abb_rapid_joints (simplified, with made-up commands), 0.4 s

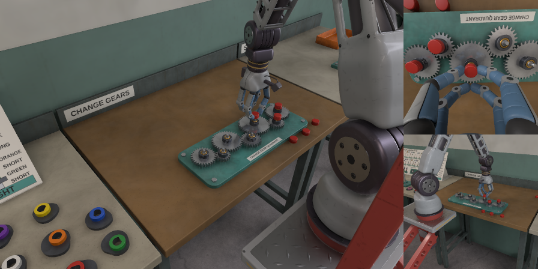R joints 21 27 124 0 29 -113, 678 -161 70, 1 0 -100, -2 100 0, 20, tips 19 -17 147, 18 19 147, -18 6 143, -18 -8 143. Torso joints 450. Base. Camera 169 477 608, 60 -50 -62, -64 -76 0
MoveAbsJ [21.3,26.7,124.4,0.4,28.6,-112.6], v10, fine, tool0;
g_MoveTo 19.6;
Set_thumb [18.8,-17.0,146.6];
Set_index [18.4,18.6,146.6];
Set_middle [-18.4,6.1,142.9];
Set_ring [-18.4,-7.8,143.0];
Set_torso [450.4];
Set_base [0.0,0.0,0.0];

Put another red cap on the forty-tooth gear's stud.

MoveAbsJ [21.3,27.8,124.6,0.4,27.2,-112.7], v30, fine, tool0;
g_MoveTo 4.8;
Set_thumb [18.8,-8.8,143.7];
Set_index [18.4,5.0,141.8];
Set_middle [-18.4,5.0,142.2];
Set_ring [-18.4,-6.1,142.3];
Set_base [0.0,0.1,0.0];
